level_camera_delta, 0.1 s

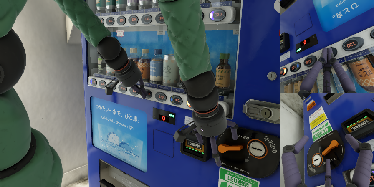R 226 323 706, 35 87 35, -70 0 71, 102. L 13 228 986, 48 75 46, -70 0 72, 2. Camera 1219, 0 22 98, 100 0 0

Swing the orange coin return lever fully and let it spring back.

R500500500500500500501 L504500506501500500498
